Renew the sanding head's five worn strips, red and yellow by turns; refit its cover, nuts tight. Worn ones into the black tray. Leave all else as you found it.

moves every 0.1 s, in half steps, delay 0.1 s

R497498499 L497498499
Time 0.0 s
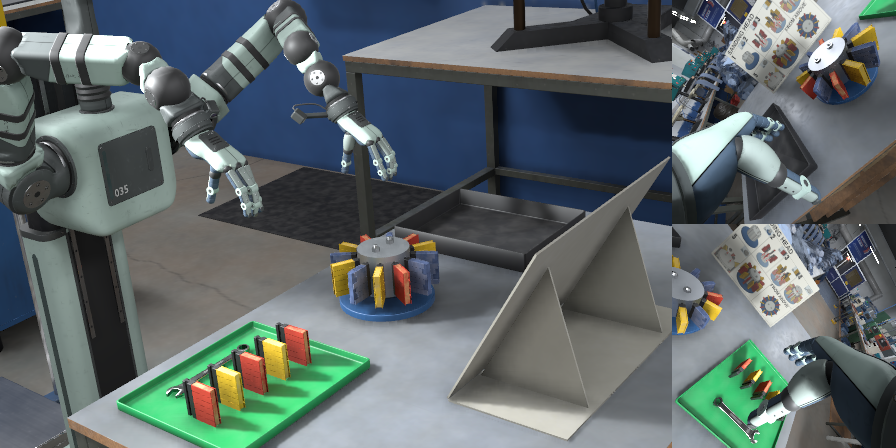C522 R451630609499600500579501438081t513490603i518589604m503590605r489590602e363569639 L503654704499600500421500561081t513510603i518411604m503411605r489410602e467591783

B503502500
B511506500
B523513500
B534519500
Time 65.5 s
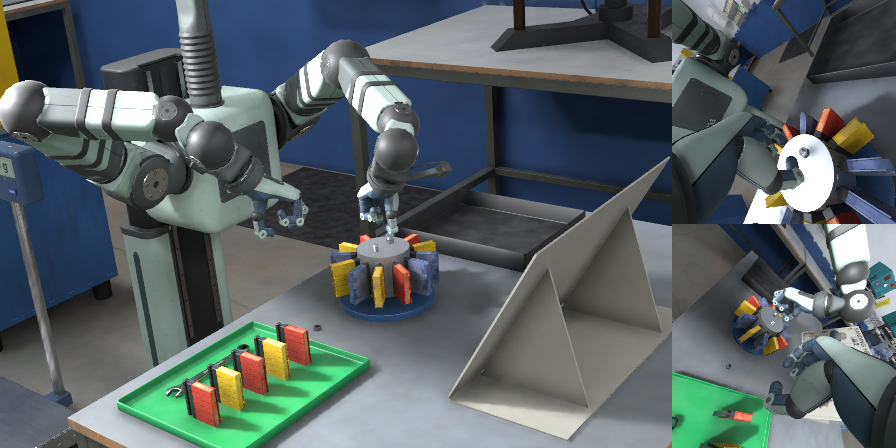C522 R468645608501600500590499543013t514521590i514558591m505536562r492534555e378586612 L510663648500600500541500409012t515478590i515444591m505464562r492466556e498597692

R485500481501572502500e472548478 L499502503
R483502473501596502500e480548477
R481508470500606500500e500534478
R481512470500602500500e523510483
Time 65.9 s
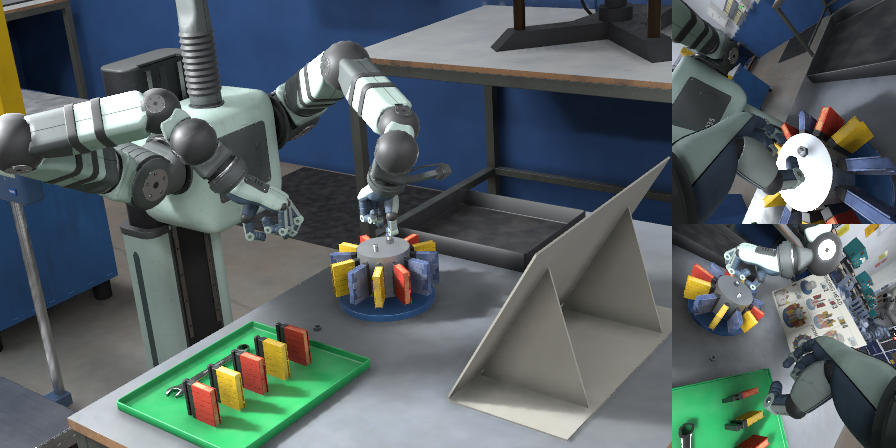C522 R464646602500600501599500485013t514521590i514558591m505536562r492534555e372597607 L510663648500600500541500409012t515478590i515443591m505464562r492466556e498598692

R486518478500582500500e531488492 L500500504
R491522487500554500500e532480501
R497516495498526501500e520486501
hold
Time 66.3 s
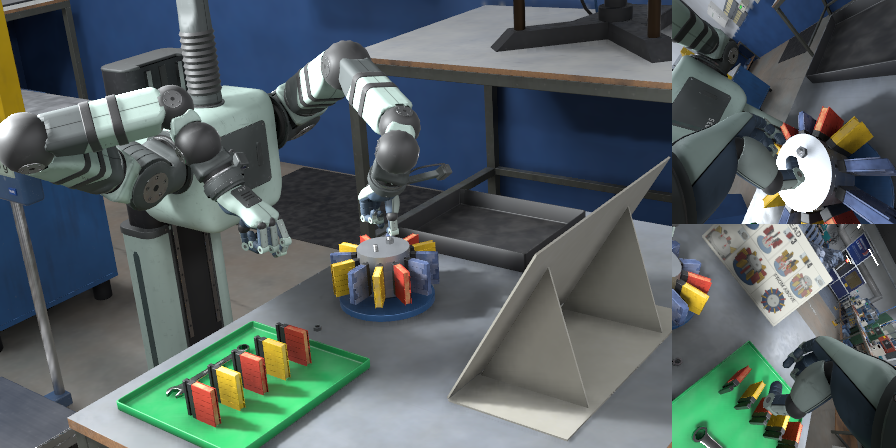C522 R462650598501600500578499437013t514521590i514558591m505536562r492534555e376596605 L510663648500600500541500409012t515478590i515443591m505464562r492466556e498598692

R498500504500502500500
hold
hold
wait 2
R500498504 L502498506
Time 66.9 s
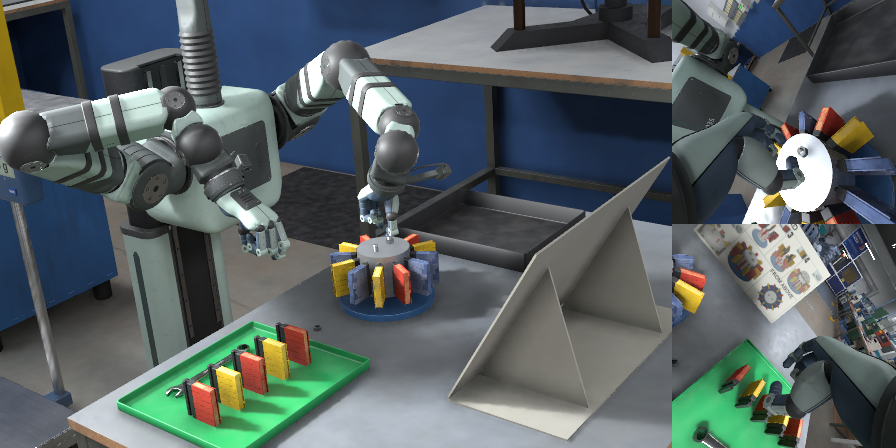C522 R462650598501600500577499436013t514521590i514558591m505536562r492534555e377596605 L510663648500600500541500409012t515478590i515443591m505464562r492466556e498598692

R502498506 L503500508
hold
hold
hold
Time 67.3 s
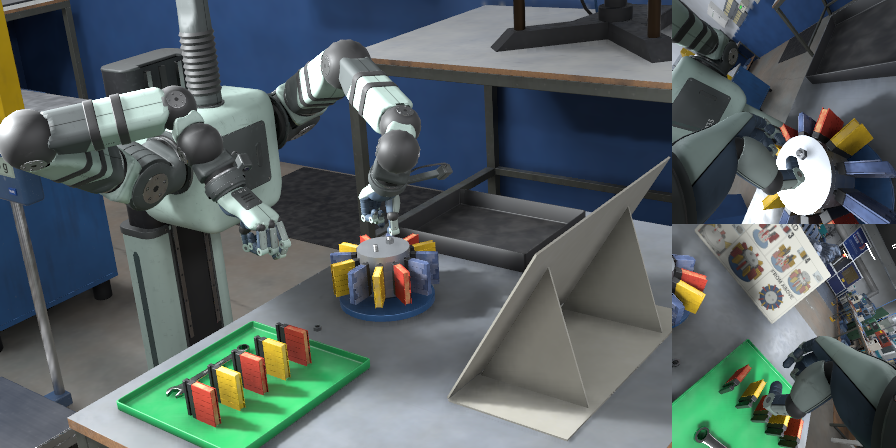C522 R462650598501600500577499436013t514521590i514558591m505536562r492534555e378595606 L510663648500600500541500409012t515478590i515443591m505464562r492466556e498597692

L504504502
L507510500
L506520501
L504524502
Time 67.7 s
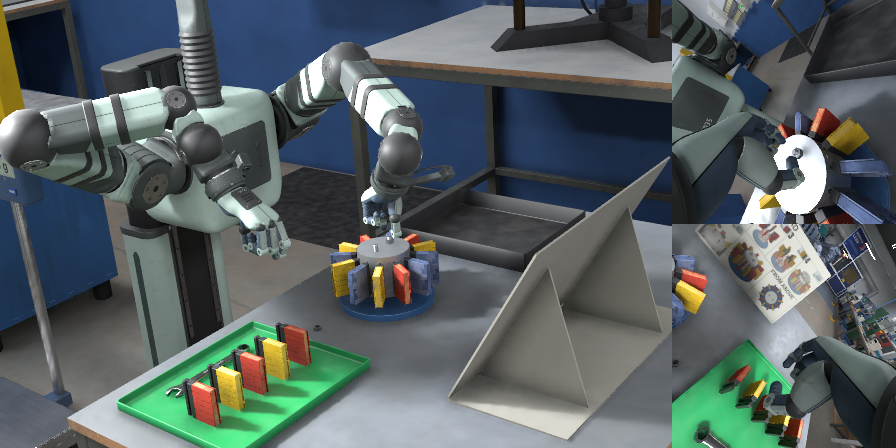C522 R462650598501600500577499436013t514521590i514558591m505536562r492534555e378595606 L511665648500600500541500409012t515478590i515443591m505464562r492466556e499598691

L502520503
L500512504
L499506503
L499502503
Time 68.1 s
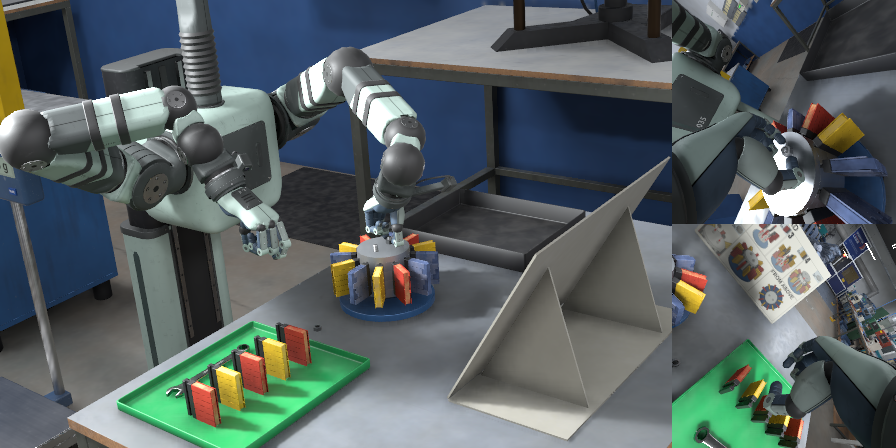C522 R462650598501600500577499436013t514521590i514558591m505536562r492534555e378595606 L512669648500600500541500409012t515478590i515443591m505464562r492466556e499601690

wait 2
Lt500499500i500502500
Lt500495500i500505500
L499500503499498498500
L499500503499496498500i501505500
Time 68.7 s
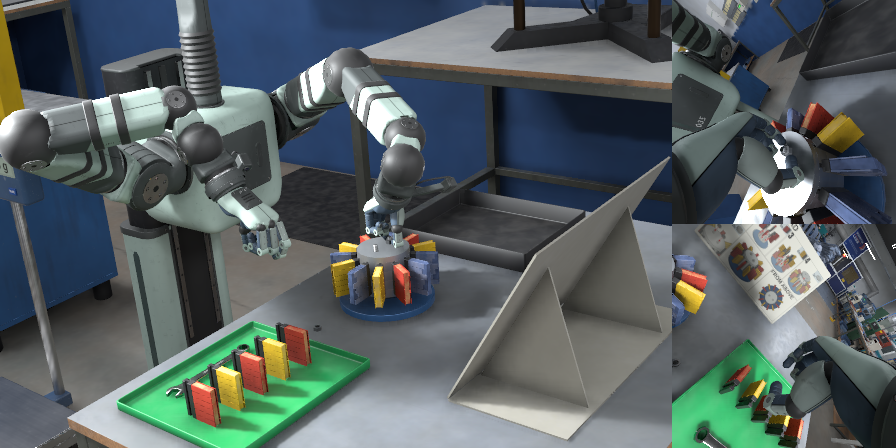C522 R462650598501600500577499436013t514521590i514558591m505536562r492534555e378595606 L512669648500600500541500409008t515475590i515446591m505464562r492466556e499601690

L499498503500492500500i501505500
L499498503500486500500t500499500i500499500
L499500503500468500500t500498501i500499500
L499500503500446500500t500498500
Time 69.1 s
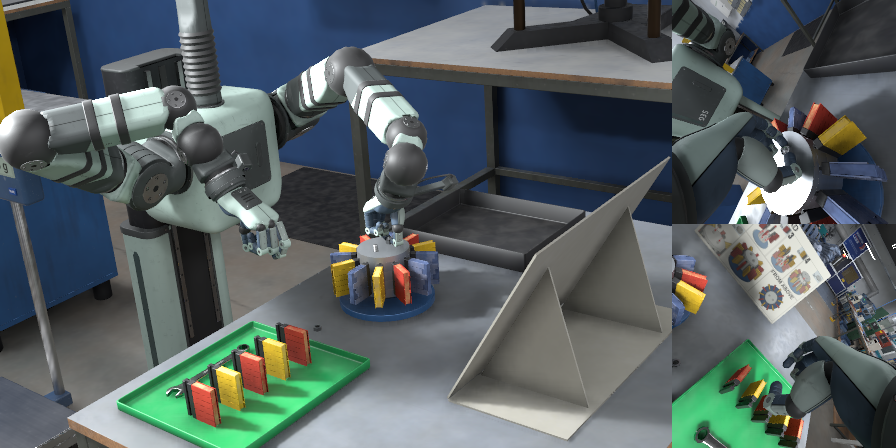C522 R462650598501600500577499436013t514521590i514558591m505536562r492534555e378595606 L512669648501600500549500413004t515472590i515448592m505464562r492466556e500601691

L501498502500420500500t500497500
R500498504 L501498502500400500500t500500499i500502499r500500499
L501498502497392499500t500497498i500505498m500500498r500500498
L501498502497390499500m500500497r500500497
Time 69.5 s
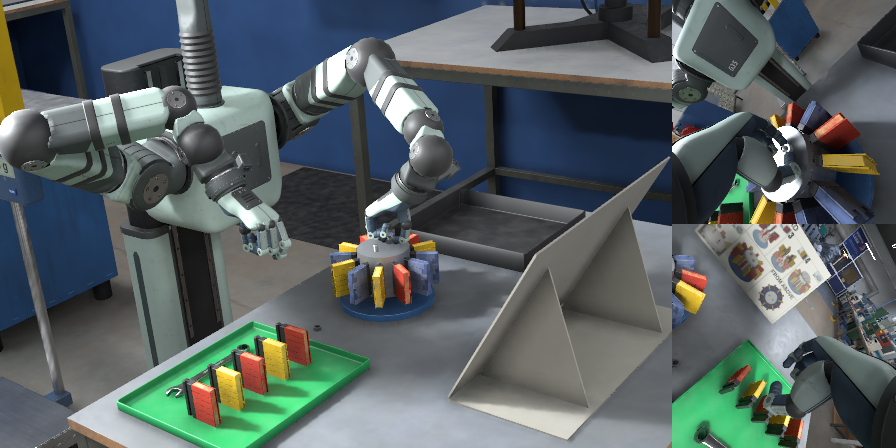C522 R462650598501600500577499436013t514521590i514558591m505536562r492534555e378595606 L512669648500600501591500459004t515472590i515447592m505464562r492466555e510599699

L501498502500390500500t501497498i501505498
L504498502500390500500t501497499i501505498m500500497r500500498
L504498502499390498500t501496498r500500498e539482591
L502498503499390498500m500500497r500500498
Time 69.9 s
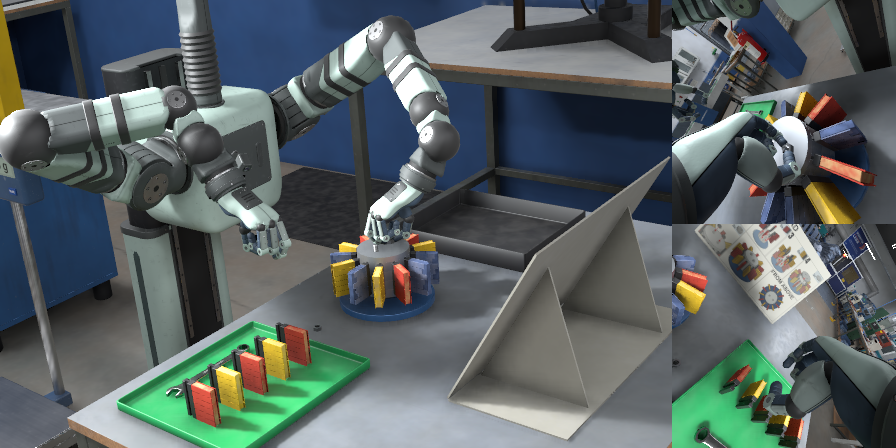C522 R462650598501600500577499436013t514521590i514558591m505536562r492534555e377595606 L512669648500600501592499539002t515471590i515449591m505464559r492466552e520593717

L503498505497390499500t501495498i501506497r500500498
L502498503497390499500m500500497r500500498
L502498503499390498500r500500498
L502500503499390498500t500495498m500500498r500499498
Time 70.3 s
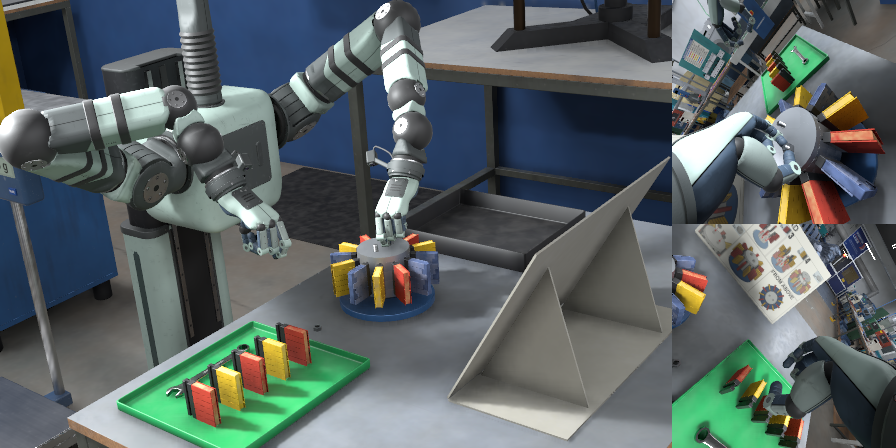C522 R462650598501600500577499436013t514521590i514558591m505536562r492534555e377595606 L513669648500600501534499594002t515471590i515449591m505463555r492466550e524589732

L500500504499390498500
L499500503499390498500e442462442
L501500502499388498500m500499499r500499499
L501500502497388499500
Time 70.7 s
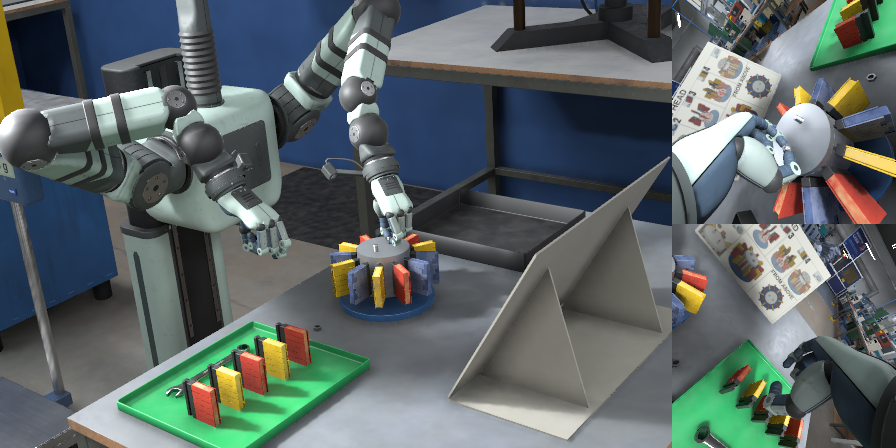C522 R462650598501600500577499436013t514521590i514558591m505536562r492534555e378595606 L513669649500600501454499589002t515471590i515450591m505463554r492465548e515581727

L501500502497388499500
L501500502499390498500
L501500502500402500500
L501502502498418501500t502493497i501503499m500500499r500499499e459532436
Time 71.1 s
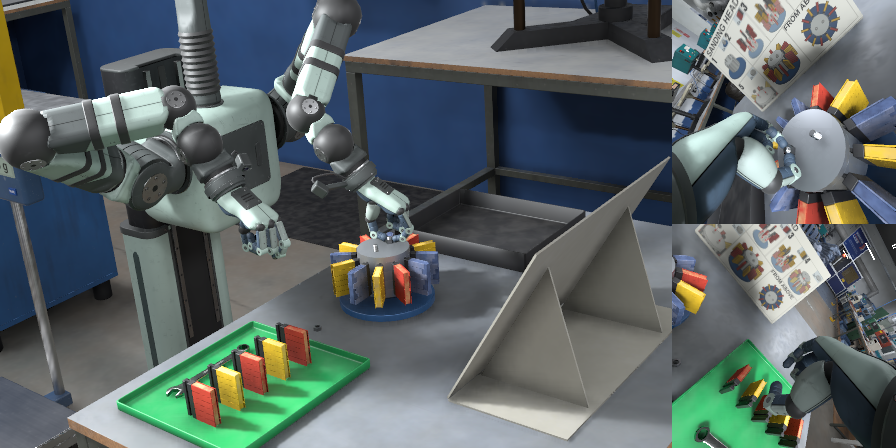C522 R462650598501600500577499436013t514521590i514558591m505536562r492534555e378595606 L512669649501600500404501529004t514473590i516451590m505462553r492464547e496578708

L500502500498438501500i500503499e480536451
L500502500500456500500e495534463
L501502502501476502500
L501502502501490502500
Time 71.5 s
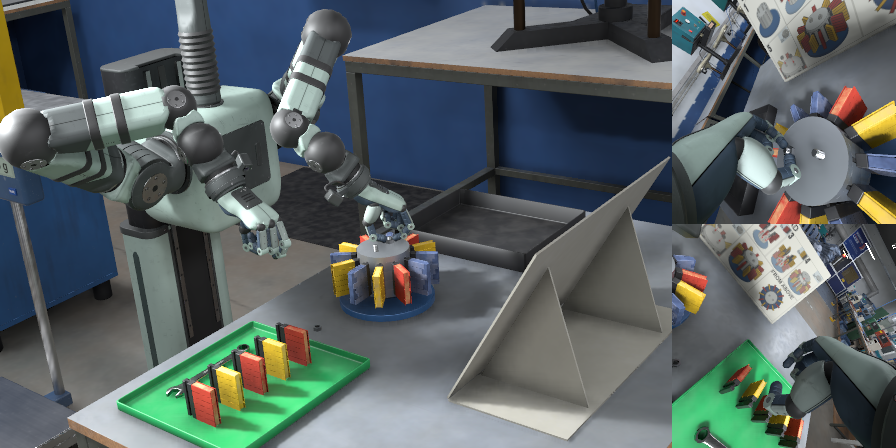C522 R462650598501600500577499436013t514521590i514558591m505536562r492534555e378595606 L512669649501600500401501489004t514473590i515451590m505463552r492463547e491584698

hold
hold
Lt501496499i500501500
Lt499500500i500501500
Lt500501500i500499500
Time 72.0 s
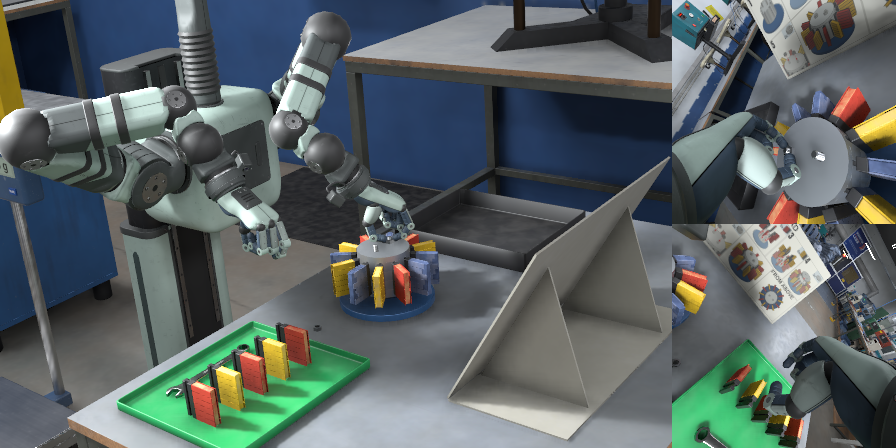C522 R462650598501600500577499436013t514521590i514558591m505536562r492534555e378595606 L512669649501600500401501487004t514473591i515451591m505463552r492463547e491585697

Lt500501500
Lt501501500i500498500
Li500498500
Lt500505501i499494500m500500501
Lt500508500i499492500m500501505r500501504
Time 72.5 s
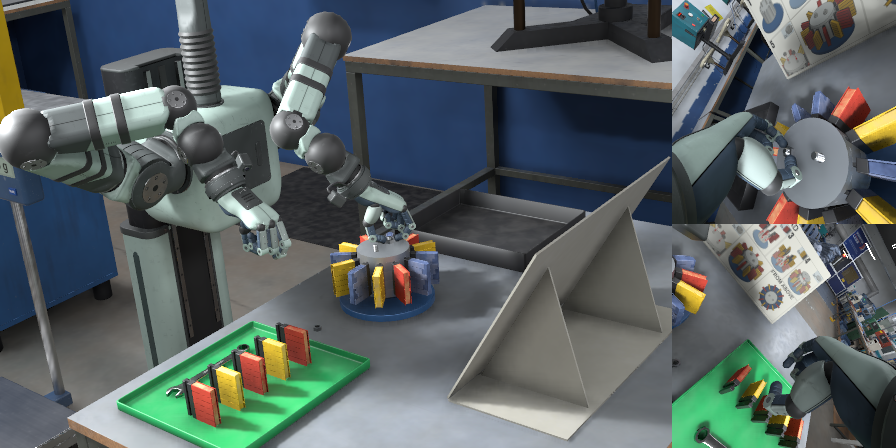C522 R462650598501600500577499436013t514521590i514558591m505536562r492534555e378595606 L513669649501600500401501487007t514476591i515449591m505463552r492463547e491585697

Lt500507500i499494501m500502506r500503505
Lt500503499i499496501m500501506r500502505
Lt501499500m500500505r500501504
Lt501497500i500499500r500500504
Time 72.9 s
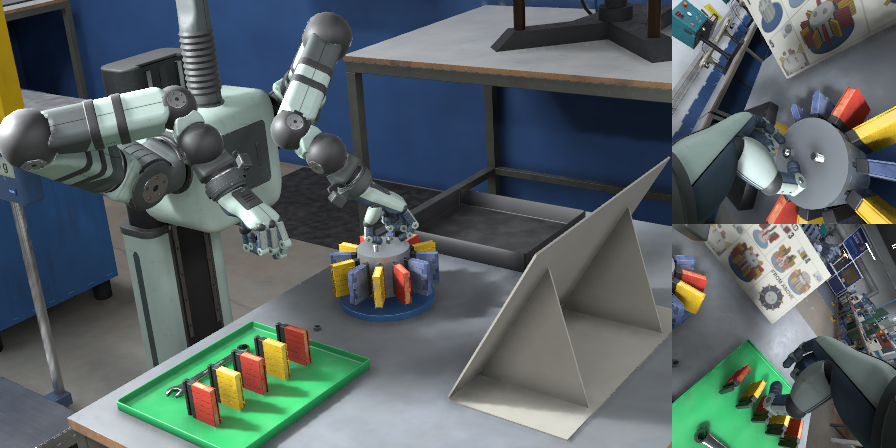C522 R462650598501600500577499436013t514521590i514558591m505536562r492534555e378595605 L513669649501600500401501487017t513483591i514442592m505464559r492466552e491585697

Lm500499502
hold
hold
hold
L496498500500528500500e495482518
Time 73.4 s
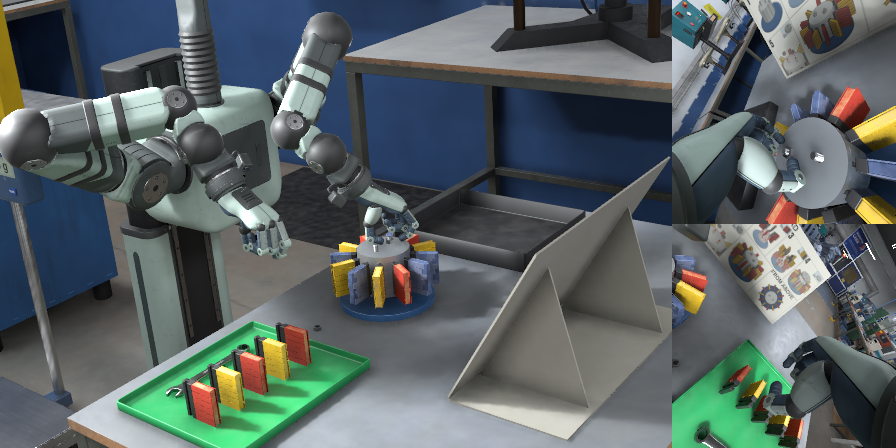C522 R462650598501600500577499436013t514521590i514558591m505536562r492534555e378595606 L512669649500600500401501487015t514480591i514441591m505463562r492466555e491585697

L492498498500556500500
L496498500500578500500
L499498503501594502500
L502498503501600502500
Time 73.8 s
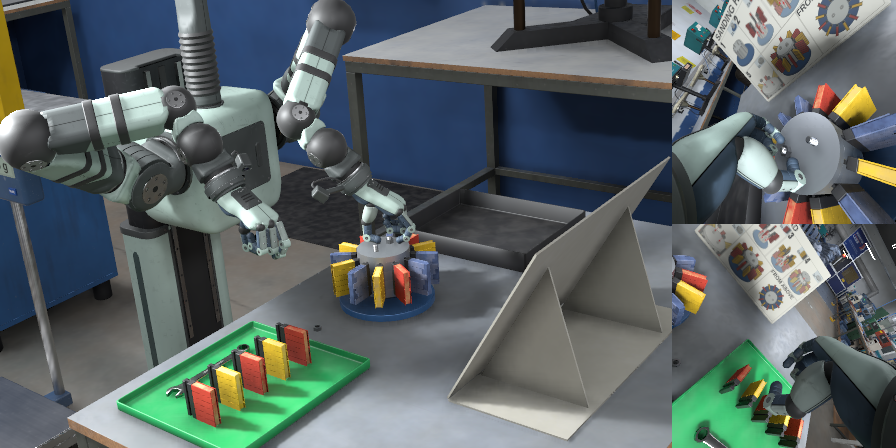C522 R462650598501600500577499436013t514521590i514558591m505536562r492534555e378595606 L511669648501600501405500531015t514480591i514441591m505463562r492466555e493580704

L501498502499600503500
L501498502498600501500
L501498502500596500500
L501498502500572500500
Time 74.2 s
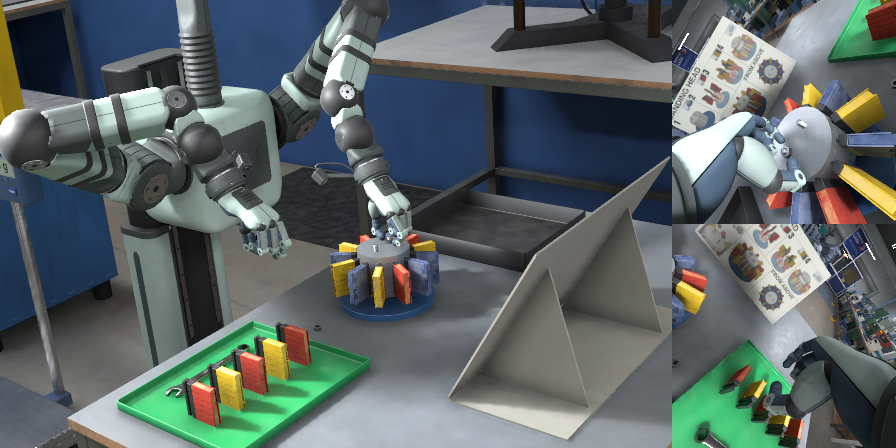C522 R462650598501600500577499436013t514521590i514558591m505536562r492534555e378595606 L512669648501600500451500587015t514480591i514441591m505463562r492466555e509578722

L501498502498542501500
L498500501500518500500
L499500503500506500500
hold
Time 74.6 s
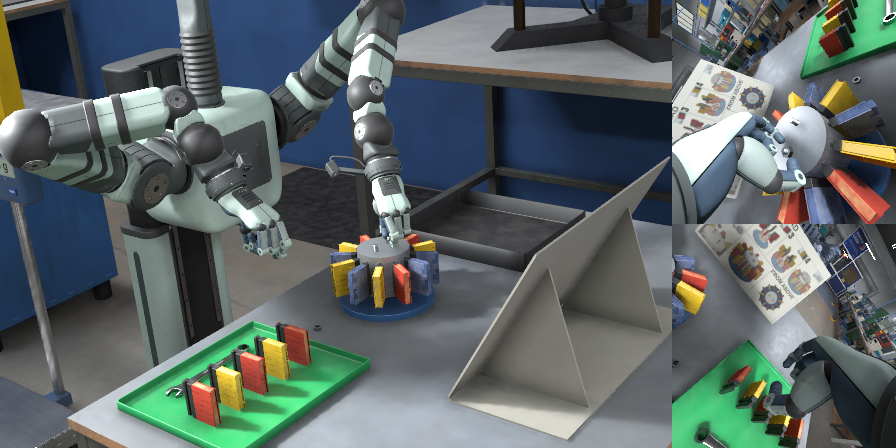C522 R462650598501600500577499436013t514521590i514558591m505536562r492534555e377595606 L512669648501600500477500597015t514480591i514441591m505463562r492466555e517582730

hold
L500500504501526502500
L499500506501556502500
L500500504500580500500
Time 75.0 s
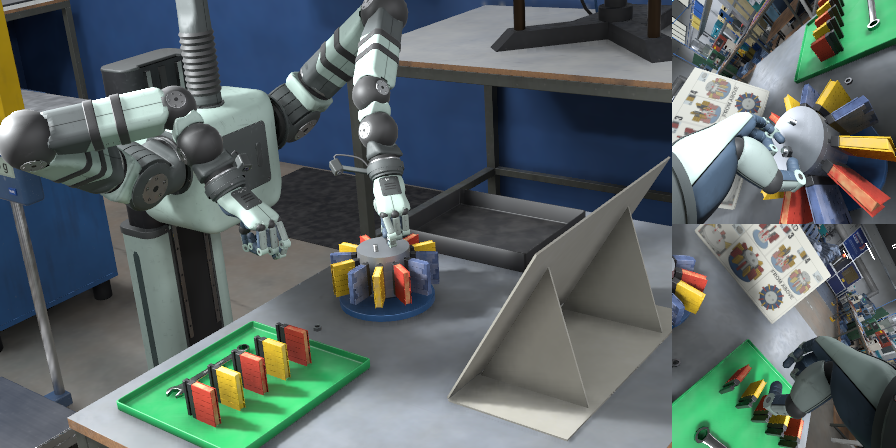C522 R462650598501600500577499436013t514521590i514558591m505536562r492534555e378595606 L512669648500600500491500600015t514480591i514441591m505463562r492466555e519583731

L502500503500592500500
L501498502500600500500
L498498501500602500500
L497498499501602502500
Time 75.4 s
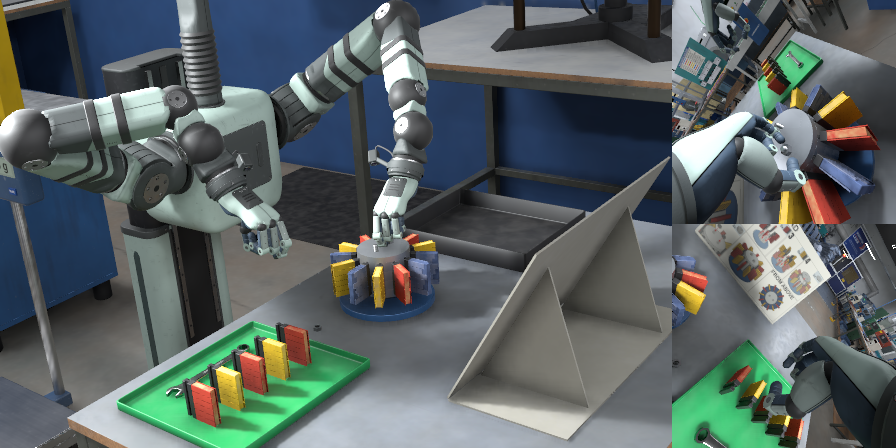C522 R462650598501600500577499436013t514521590i514558591m505536562r492534555e378595606 L512669649501600500556500583015t514480591i514442591m505463562r492466555e524589732

L496500500501596502500
L498500501500570500500
L499500503500542500500
L499498506501518502500
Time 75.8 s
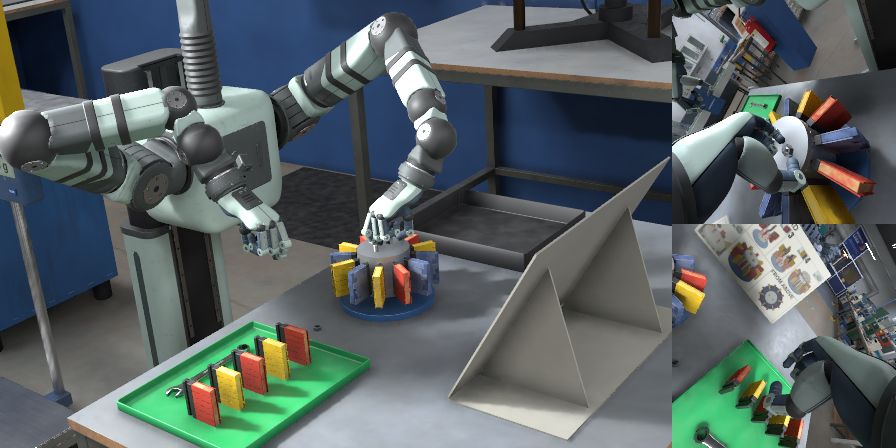C522 R462650598501600500577499436013t514521590i514558591m505536562r492534555e377595606 L512669648501600500593499536015t514480591i514441591m505463562r492466555e522592720

hold
L499498503500500500500
hold
L499500503500504500500t500499500i500501500
